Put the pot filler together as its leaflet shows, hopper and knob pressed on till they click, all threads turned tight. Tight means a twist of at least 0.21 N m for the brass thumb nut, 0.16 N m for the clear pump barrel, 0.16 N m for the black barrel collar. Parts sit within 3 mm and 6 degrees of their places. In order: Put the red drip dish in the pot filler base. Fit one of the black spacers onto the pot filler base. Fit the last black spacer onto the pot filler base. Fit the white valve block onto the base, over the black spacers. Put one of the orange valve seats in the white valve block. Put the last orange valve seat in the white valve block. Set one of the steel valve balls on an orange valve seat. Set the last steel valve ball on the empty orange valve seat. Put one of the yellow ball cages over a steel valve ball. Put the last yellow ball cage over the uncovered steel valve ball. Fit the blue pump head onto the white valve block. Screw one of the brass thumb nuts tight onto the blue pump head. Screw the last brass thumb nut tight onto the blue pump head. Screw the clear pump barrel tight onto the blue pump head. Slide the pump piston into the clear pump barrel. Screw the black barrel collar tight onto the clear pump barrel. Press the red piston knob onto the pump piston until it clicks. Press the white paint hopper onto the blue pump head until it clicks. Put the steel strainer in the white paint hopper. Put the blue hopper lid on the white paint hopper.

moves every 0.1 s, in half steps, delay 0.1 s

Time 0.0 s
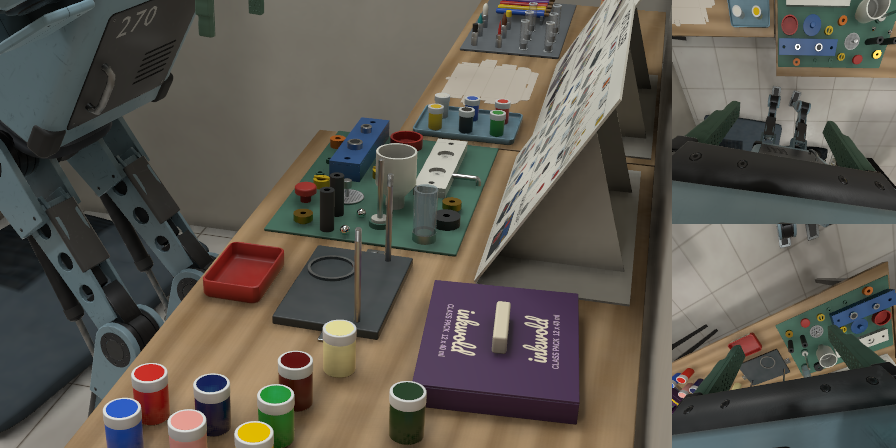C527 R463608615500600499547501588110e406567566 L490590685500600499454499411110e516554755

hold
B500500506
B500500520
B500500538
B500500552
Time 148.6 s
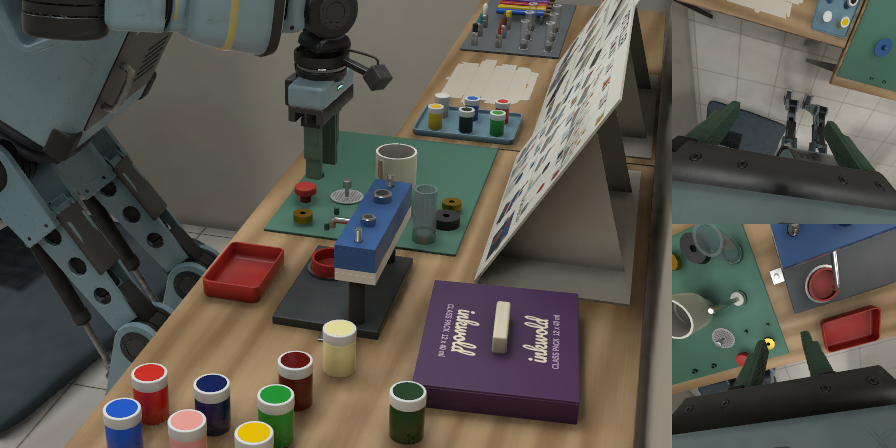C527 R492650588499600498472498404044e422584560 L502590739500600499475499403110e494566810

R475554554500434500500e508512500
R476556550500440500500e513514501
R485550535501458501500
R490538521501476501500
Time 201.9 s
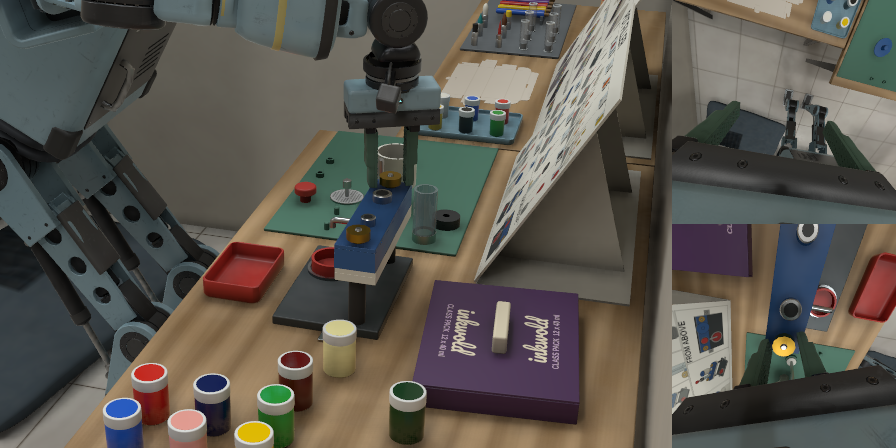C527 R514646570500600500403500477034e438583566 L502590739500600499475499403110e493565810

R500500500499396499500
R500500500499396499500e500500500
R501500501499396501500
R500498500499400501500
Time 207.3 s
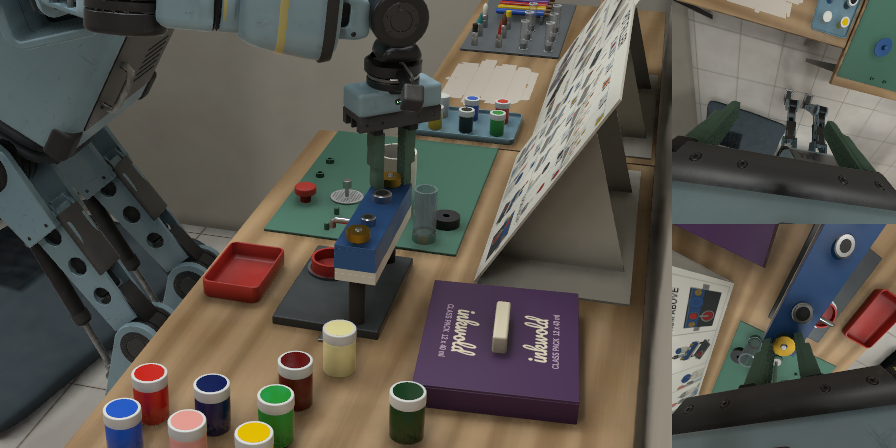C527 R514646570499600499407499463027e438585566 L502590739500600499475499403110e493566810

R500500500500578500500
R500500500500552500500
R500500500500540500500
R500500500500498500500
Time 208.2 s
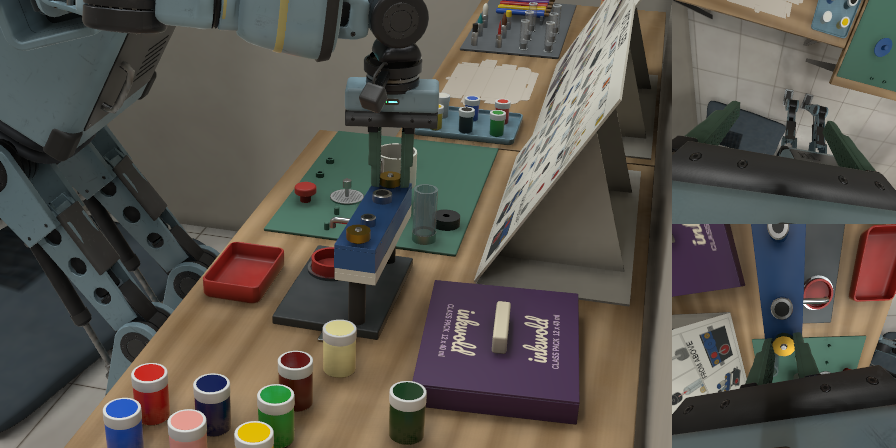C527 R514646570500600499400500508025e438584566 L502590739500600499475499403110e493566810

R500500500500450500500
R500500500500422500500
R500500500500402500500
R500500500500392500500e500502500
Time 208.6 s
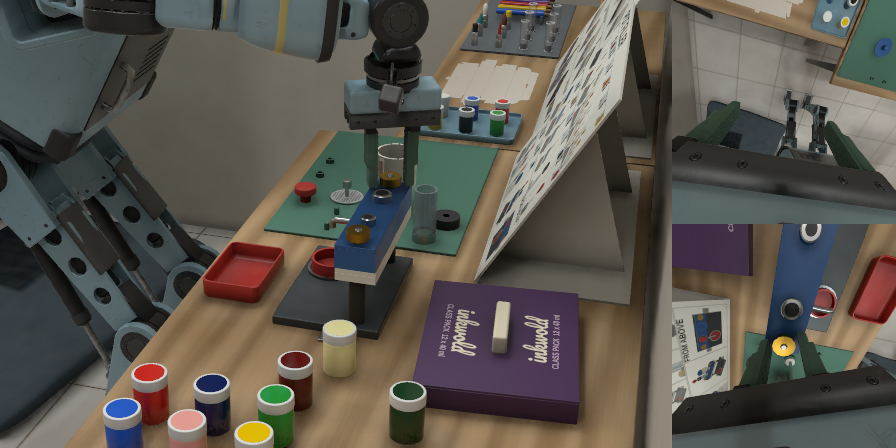C527 R514646570499600499403499475035e438585566 L502590739500600499475499403110e493566810

R500500500499394501500
R500500500499414499500
R500500500500442500478
R500500500500488500500
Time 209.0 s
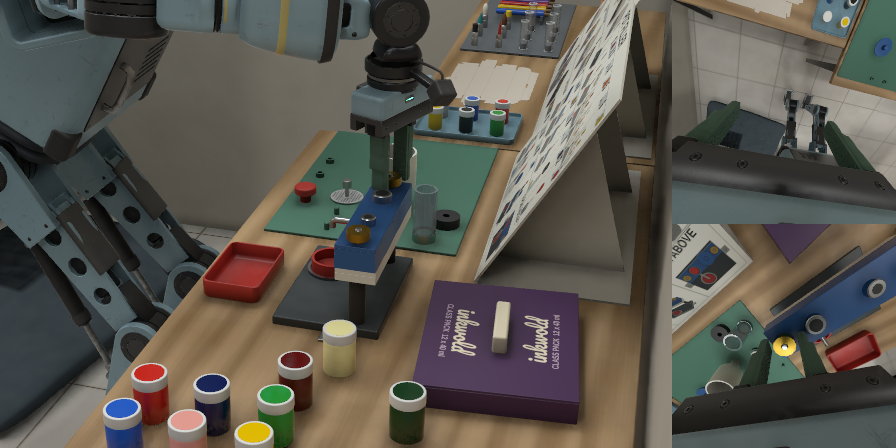C527 R514646570500600499444499417035e438586565 L502590739500600499475499403110e493566810

R501500501500534500500
R500500500500574500500e500488503
R499500501500592500500
R500500500500576500500
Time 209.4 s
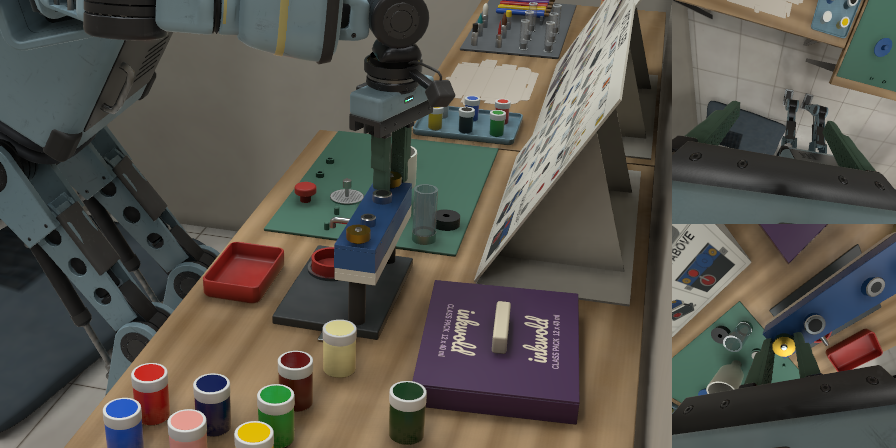C527 R514646570499600499431499428026e438585566 L502590739500600499475499403110e493566810

R500500500501554499500
R500500500500488500500
hold
hold
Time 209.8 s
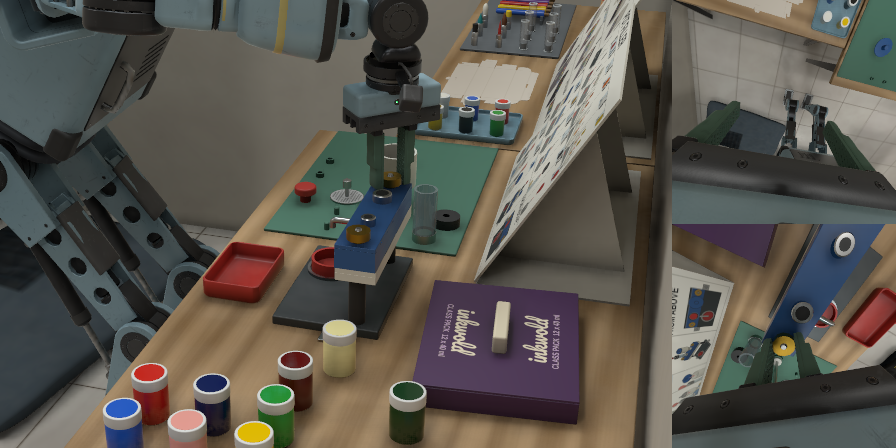C527 R514646570500600499413499451027e438585566 L502590739500600499475499403110e493566810

R500500500500498500500
hold
R500500500500506500500
R500500500500526500500
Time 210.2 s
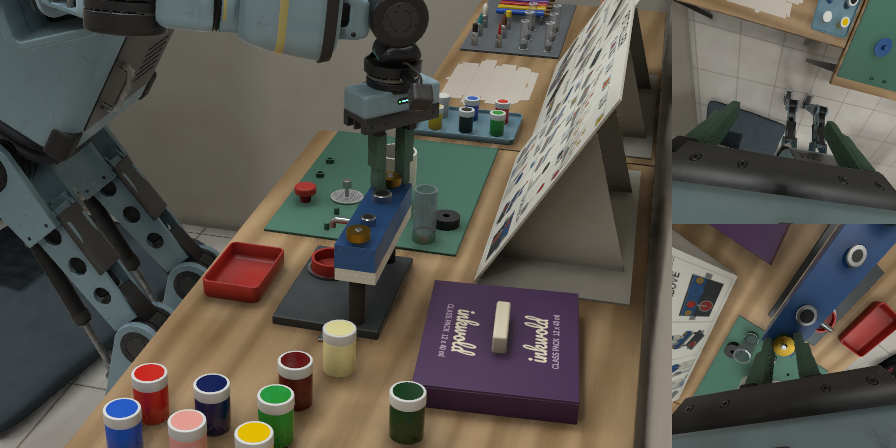C527 R514646570499600499416499445026e438585566 L502590739500600499475499403110e493566810

R500500500500554500500
R500500500500492500500
hold
hold
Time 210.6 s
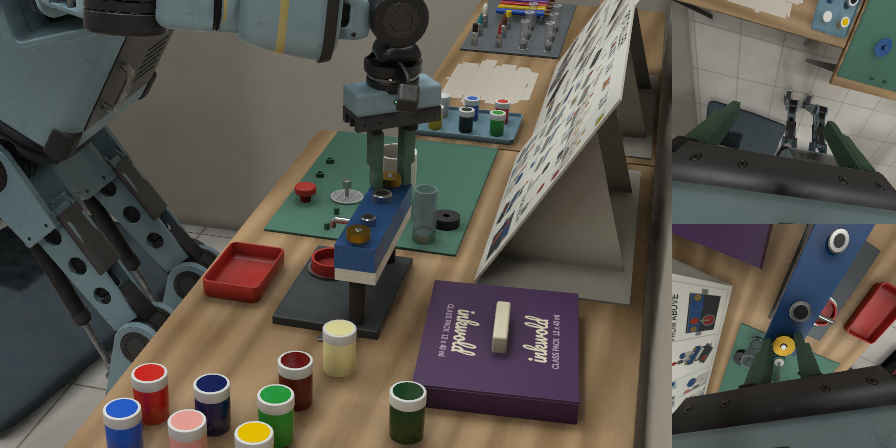C527 R514646570499600499411499454027e438585566 L502590739500600499475499403110e493566810

hold
hold
R500500500500522500500
R500500500500548500500
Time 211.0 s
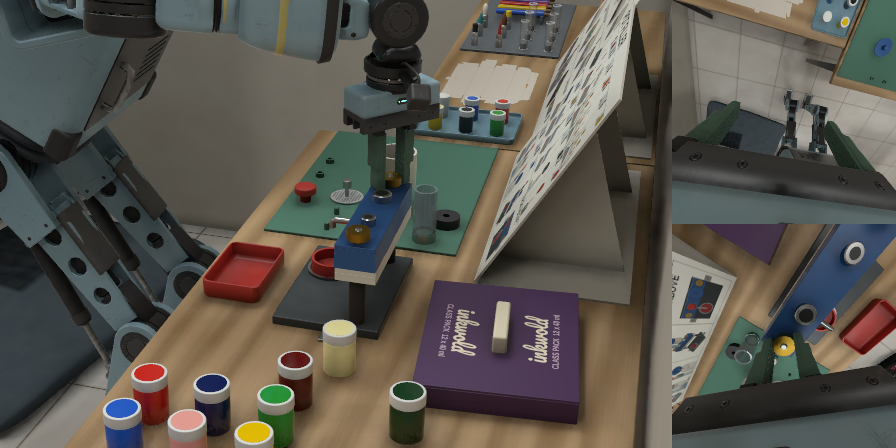C527 R514646570499600499414499449026e438585565 L502590739500600499475499403110e493566810

R500500500500578500500e503492503
R500500500500494500500
hold
hold
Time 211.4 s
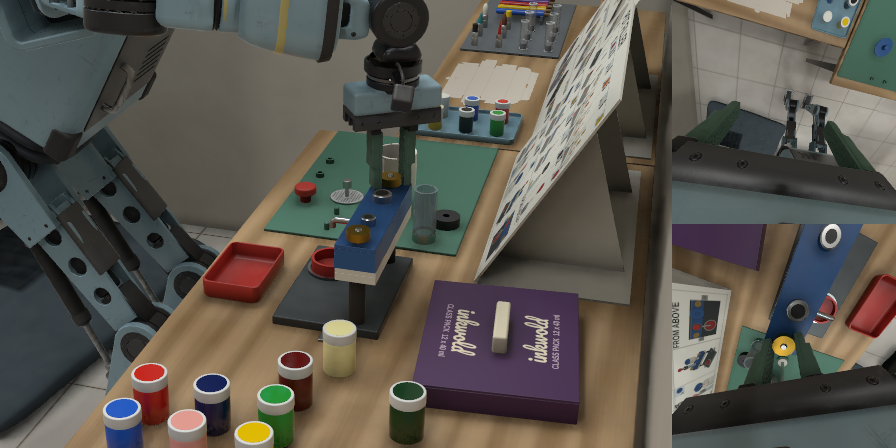C527 R514646570499600499408499461028e438585566 L502590739500600499475499403110e493566810

hold
hold
R500500500500522500500
R500500500500548500500
R500500500500578500500
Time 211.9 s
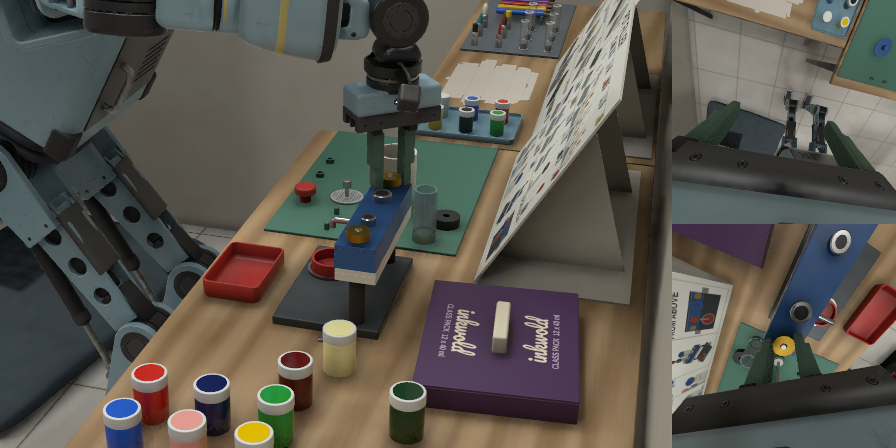C527 R514646570499600499407499464027e438585566 L502590739500600499475499403110e493566810

R500500500500594500500
R500500500500578500500
R500500500500552500500
R499500499500540500500
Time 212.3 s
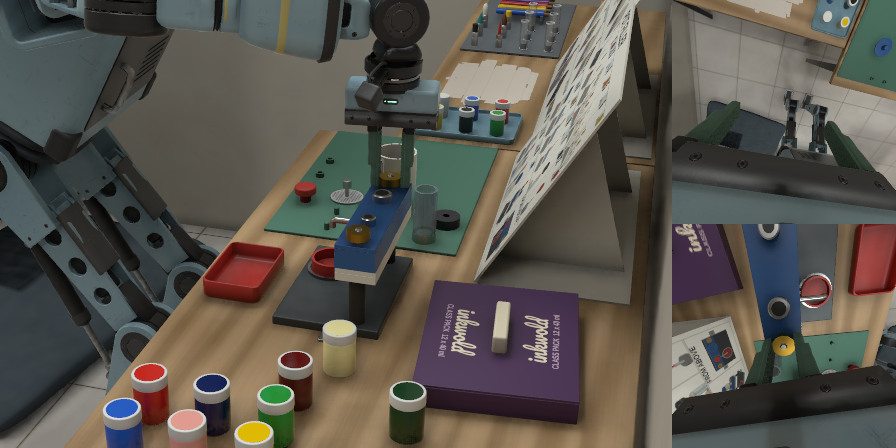C527 R514646570499600499402499520026e438585566 L502590739500600499475499403110e493566810

R500500500500486500500
hold
hold
hold
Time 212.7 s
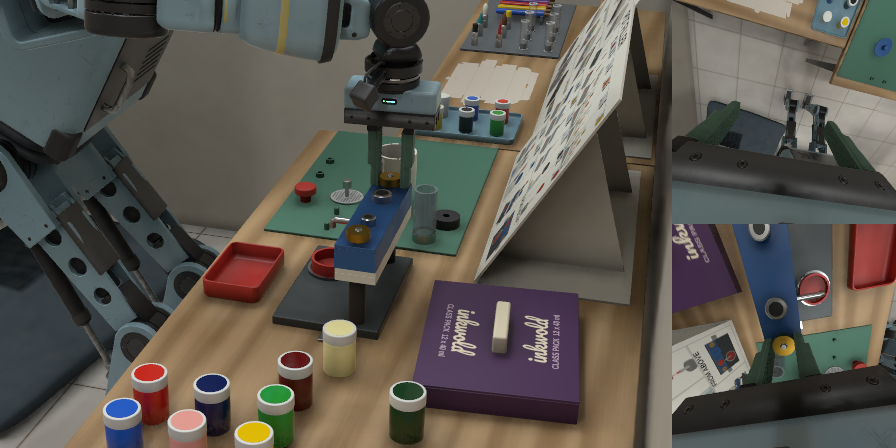C527 R514646570499600499402499521026e438585566 L502590739500600499475499403110e493566810

hold
R500500500500476500510
R500500500500450500509
R500500500500424500500
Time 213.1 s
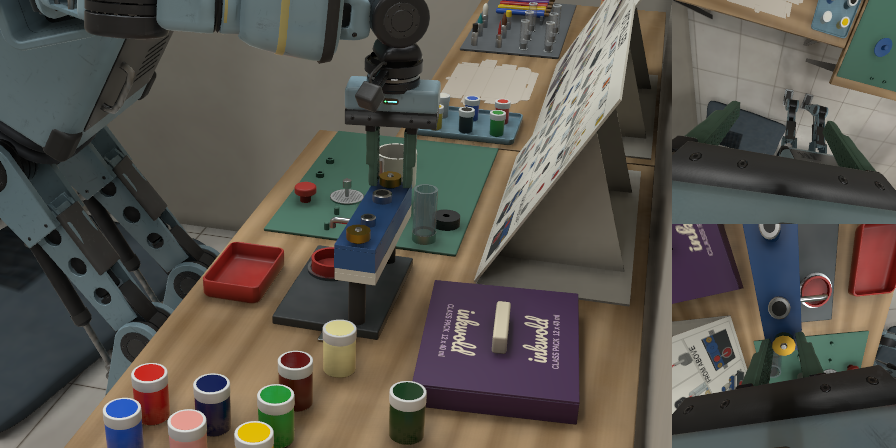C527 R514646570499600499400499509035e438585566 L502590739500600499475499403110e493566810

R500500500500404500500e500500500
R500500500500396500500
R500500500500396500500
R500502500499414501500
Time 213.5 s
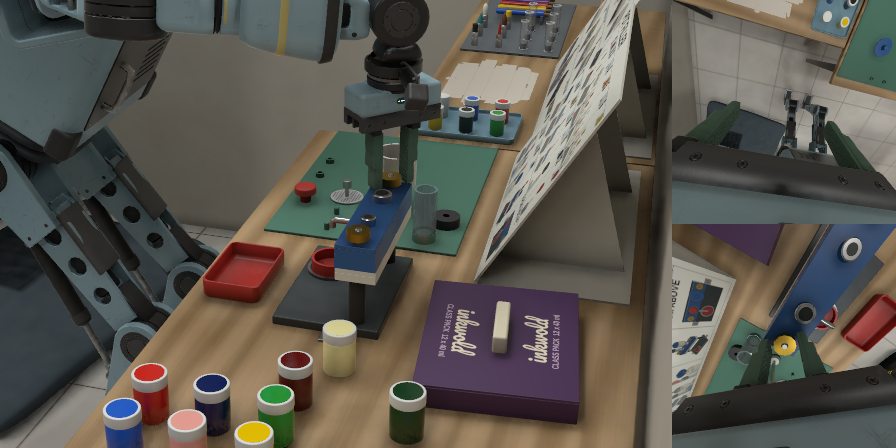C527 R514646570499600499418499443035e438586565 L502590739500600499475499403110e493566810

R500500500500442500479
R500500500500490500500
R500500500500534500500
R501500501500572500500e501492501
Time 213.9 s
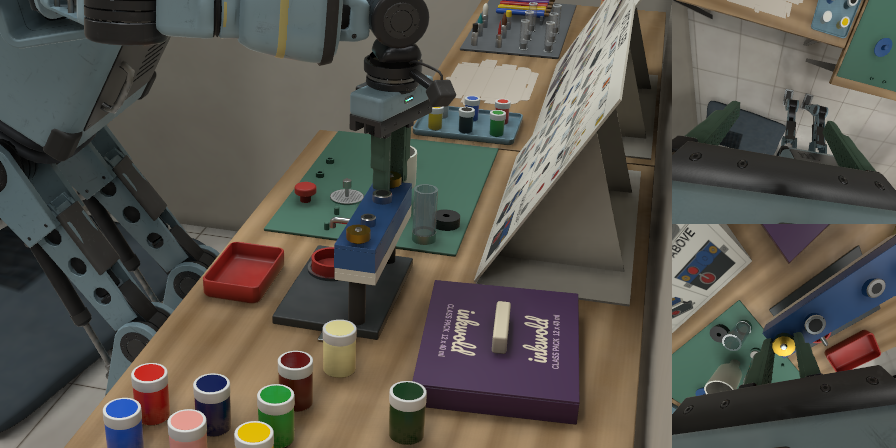C527 R514646570499600499436499423027e438587565 L502590739500600499475499403110e493566810

R501500501500598500500
R501500501501608499500
R500500500500490500500 L500500500
hold
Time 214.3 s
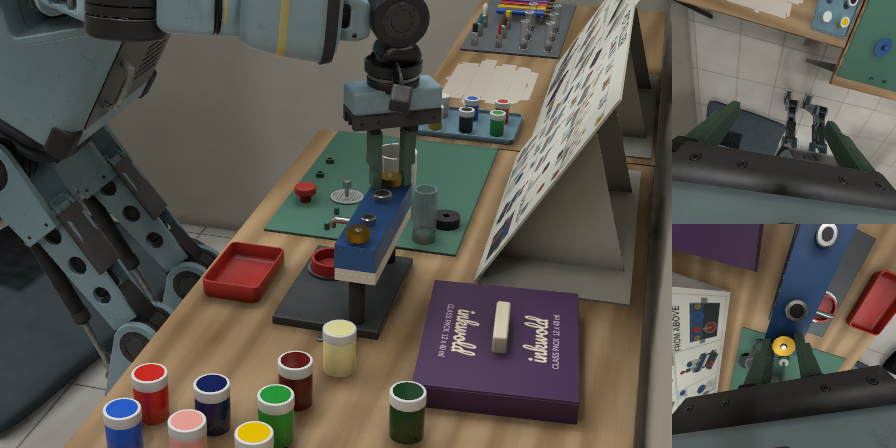C527 R514646570499600499404499473028e438586565 L502590739500600499475499403110e493565810

hold
hold
R500500500500502500500
R500500500500504500500
R500500500500538500500
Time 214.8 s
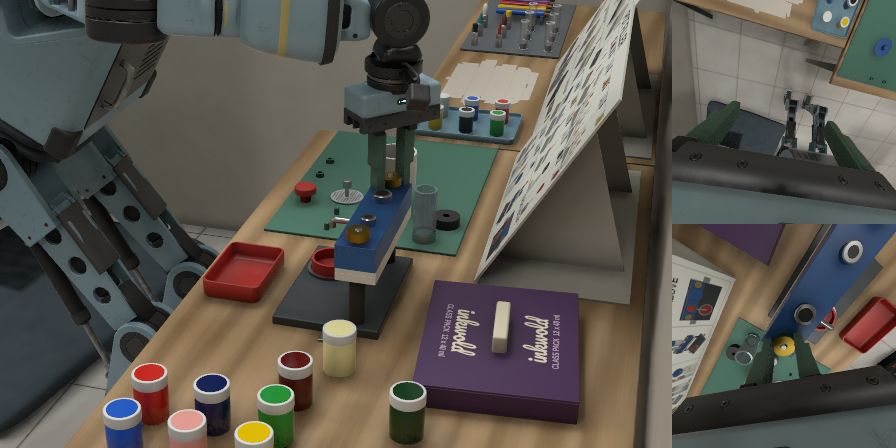C527 R514646570499600499414498449026e438587565 L502590739500600499475499403110e493565810

R500500500500578500500e500494500
R500500500500570500500
R500500500500532500500
hold
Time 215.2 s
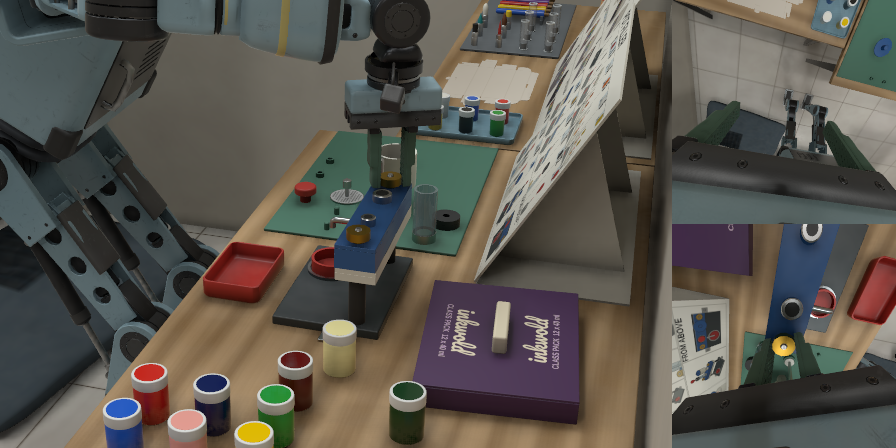C527 R514646570499600499401499485027e438586566 L502590739500600499475499403110e493565810

hold
R500500500500526500500
R500500500500546500500
R500500500500536500500
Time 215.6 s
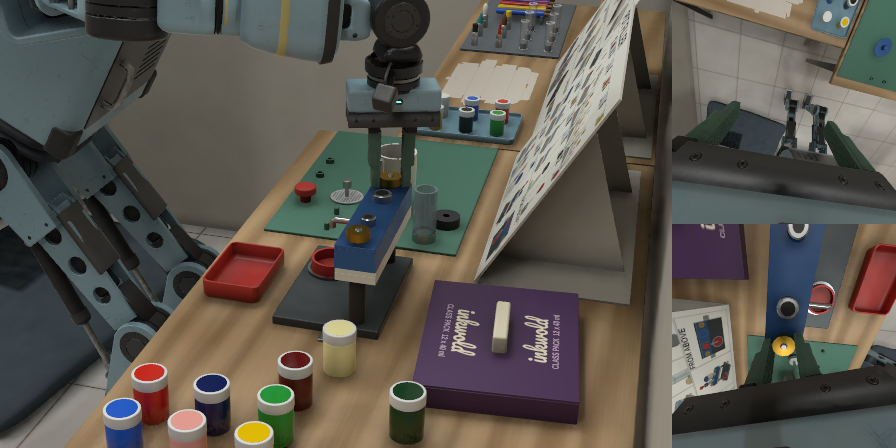C527 R514646570499600499400499499026e438586566 L502590739500600499475499403110e493565810

hold
hold
hold
R500500500500544500500
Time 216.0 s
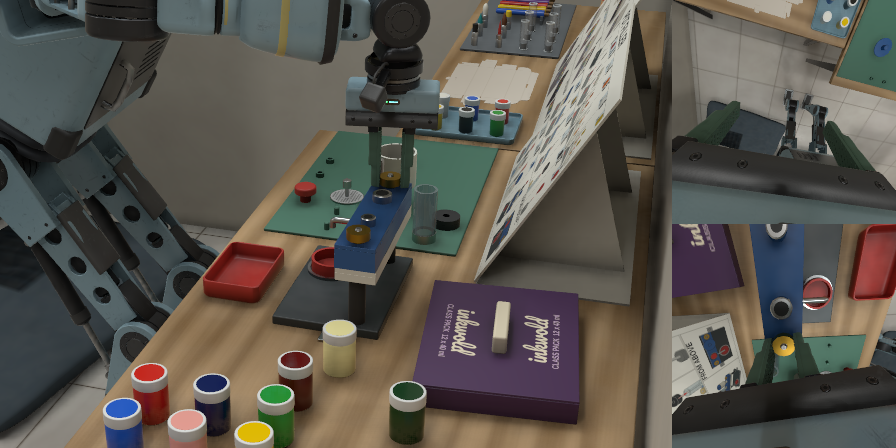C527 R514646570499600499400499509025e438586566 L502590739500600499475499403110e493565810

R500500500499582499500e503492500
R499500499499568499500
R500500500501468501500
hold
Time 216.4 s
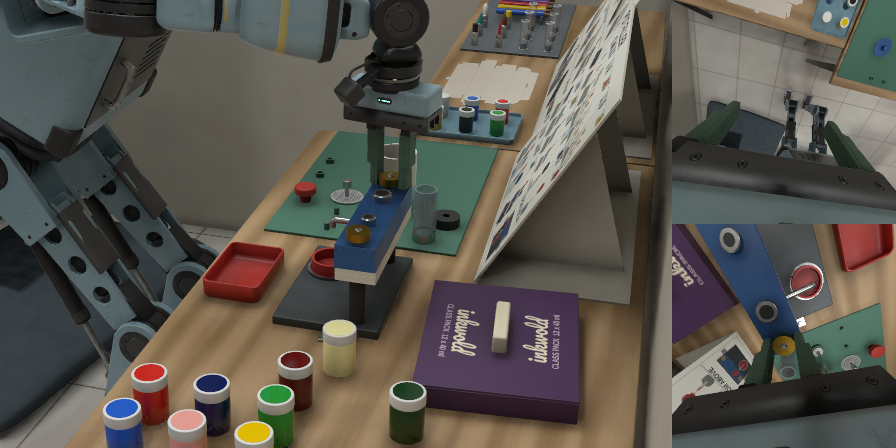C527 R514646570499600499409500542027e438585566 L502590739500600499475499403110e493565810

hold
hold
hold
R500500500500538500500
R500500500499570499500
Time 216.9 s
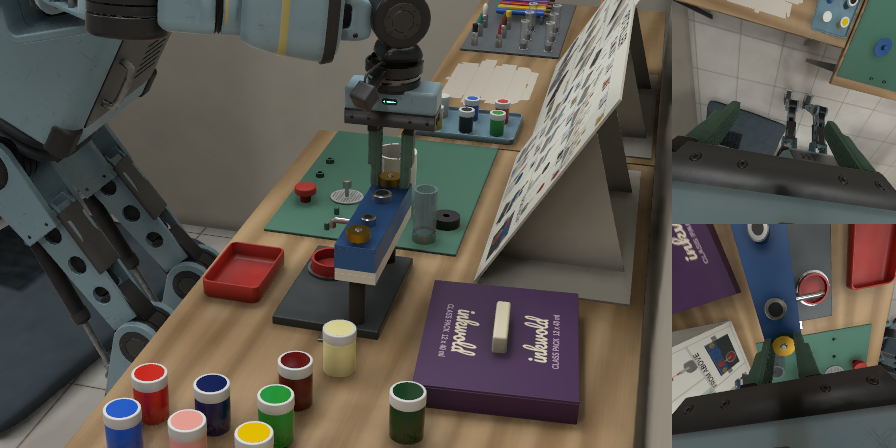C527 R514646570499600499403499523026e438586566 L502590739500600499475499403110e493565810

R500500500500558500500
hold
hold
hold
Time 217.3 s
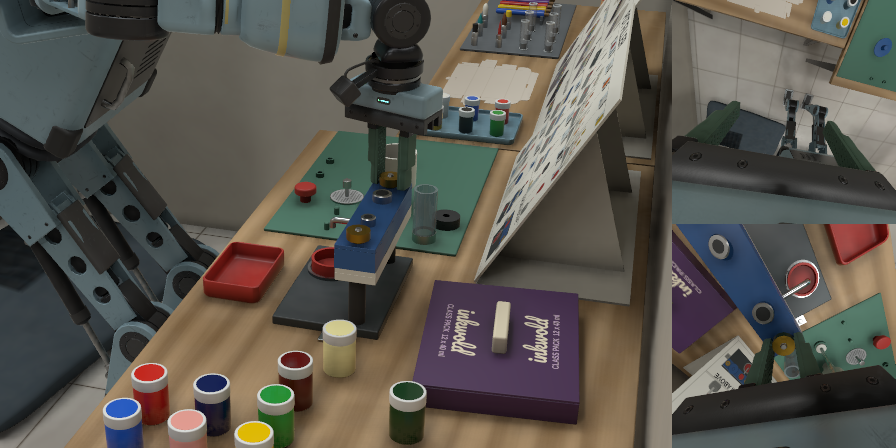C527 R514646570499600499416499554027e438586566 L502590739500600499475499403110e493565810

R499500501500502500510
R499500501500502500508
hold
hold
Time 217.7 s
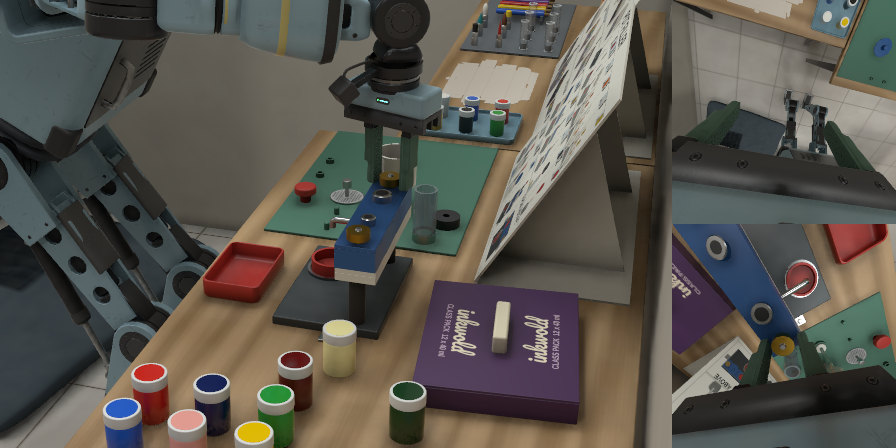C527 R514646570499600499416499554035e438586566 L502590739500600499475499403110e493565810

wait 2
R501482499
R501464499500496500500
R504460504500482500500
R506468511499462501500
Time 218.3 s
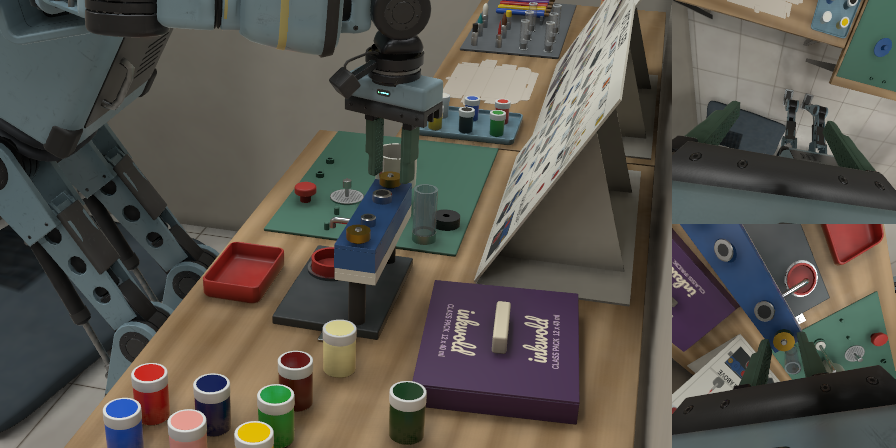C527 R514643570499600500416499554035e438584566 L502590739500600499475499403110e493565810

R510476516499444499500
R513482518500430500500
R513490518500424500500
R514494520500424500513
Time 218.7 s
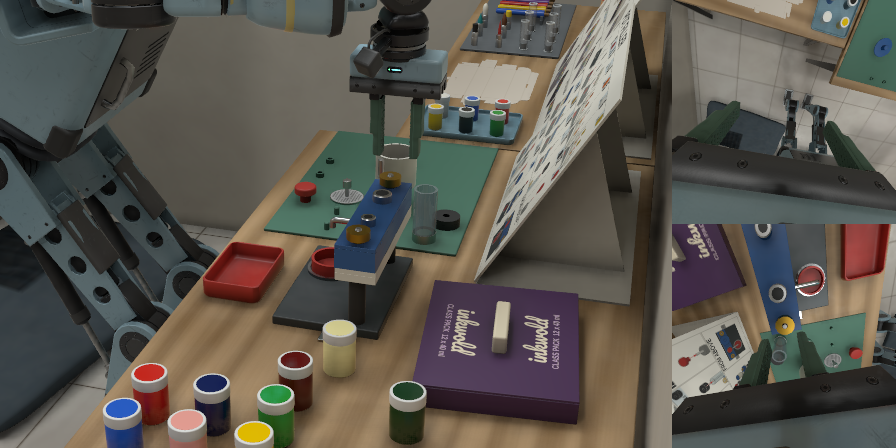C527 R516637573499600499402499518035e440583567 L502590739500600499475499403110e493565810

R514496520500424500500
R514498520500424500500e513496510
R514502520500422500500e517494511
R514504520500422500500
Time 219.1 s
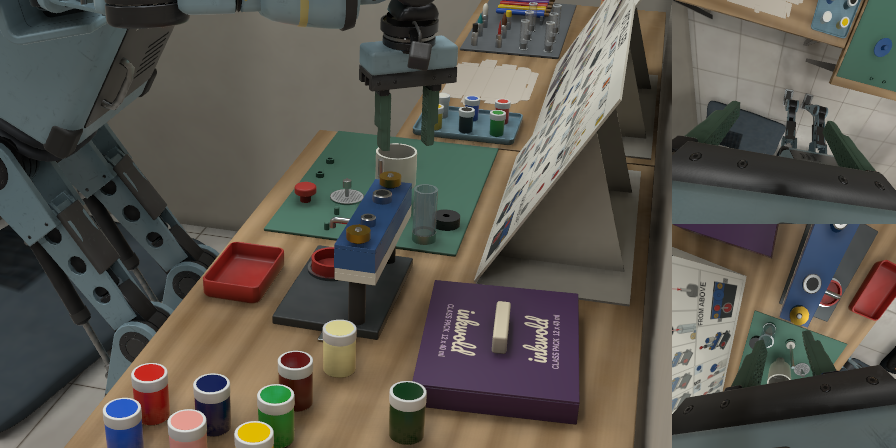C527 R519636577499600499408499462048e443583569 L502590739500600499475499403110e493565810

R513506518500424500500
R514506520500424500500
R513512518500424500500
R514516520500422500500
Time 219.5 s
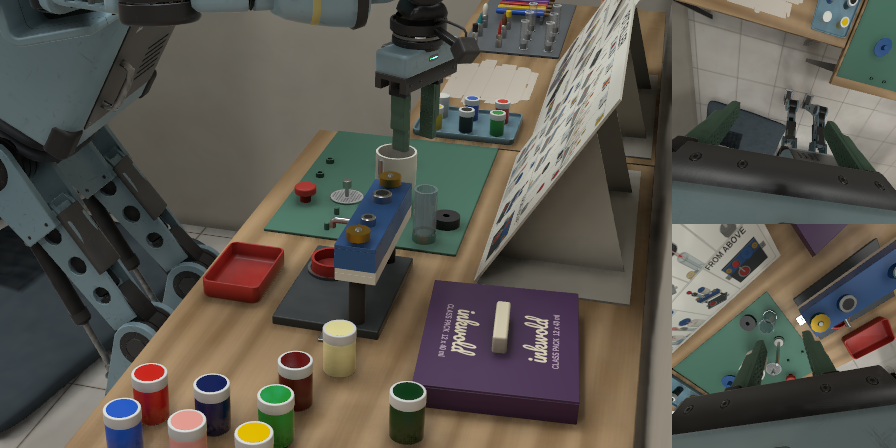C527 R522637581499600499443499418048e447583571 L502590739500600499475499403110e493565810

R514520520500424500500
R514524520500426500500
R511532517500430500500
R511540517500436500500e511510508
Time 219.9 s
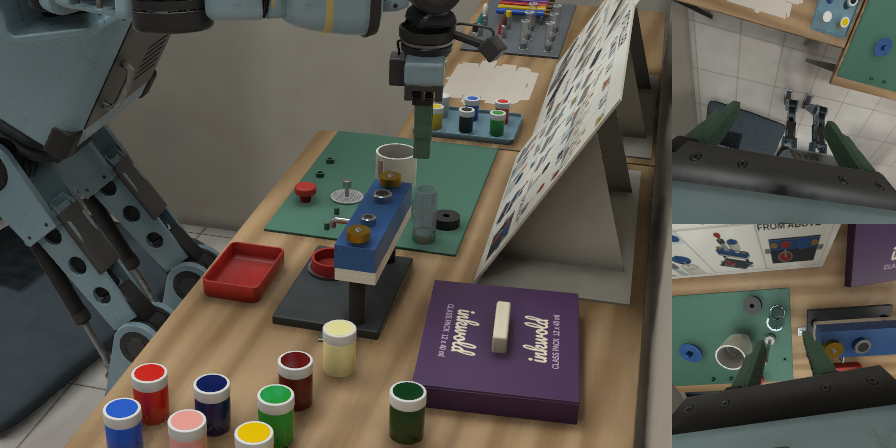C527 R525641585499600499496499400048e450586573 L502590739500600499475499403110e493565810

R507542513500456500500e509512506
R504536507500476500500
R501524501500490500500
hold
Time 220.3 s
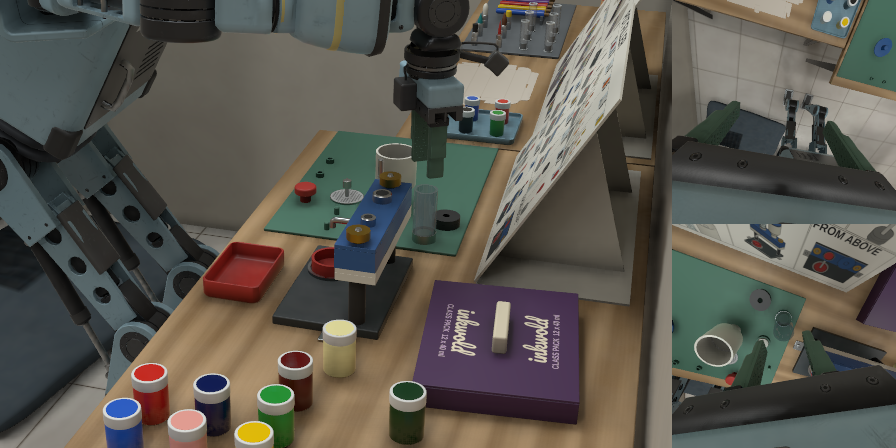C527 R527650588499600499530499405048e452589574 L502590739500600499475499403110e493565810

R500500500
hold
R500502500
R500514500
R500528500
